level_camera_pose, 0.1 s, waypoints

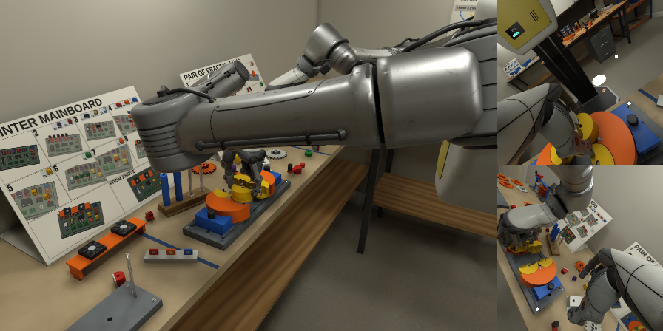R 84 350 958, 0 100 0, -99 0 11, 41, tips 12 11 134, 17 90 135, 7 47 80, -11 44 71. L -14 443 761, -2 100 -4, -85 0 53, 33, tips 13 -15 134, 16 -80 135, 7 -49 68, -11 -47 60. Base. Camera 533, 0 45 89, 100 0 0
R521587489500600500401500511041t500500500i500500500m500500500r500500500 L497611440498600496415500553033t500500500i500500500m500500500r500500500 B500500500

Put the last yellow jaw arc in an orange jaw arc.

R521587490500600500401500512041 L497611440498600496415500553018t500489499i502511498r500501500
